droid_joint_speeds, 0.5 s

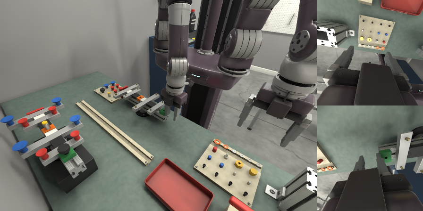R joints -46 28 33 99 -1 20 46, 305 68 82, 0 0 -100, 1 -100 0, 37. L joints 35 6 25 113 0 36 -34, 320 371 219, 0 1 -100, 0 -100 -1, 94. Torso joints 740. Base. Camera 710 333 501, -60 -51 -61, -66 75 3

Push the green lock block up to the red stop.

[0.02, -0.02, 0.01, 0.03, 0.00, -0.02, -0.02, 0.61, 0.00, 0.00, 0.00, 0.00, 0.00, 0.00, 0.00, 0.00, 0.000, 0.000, 0.000, 0.000]
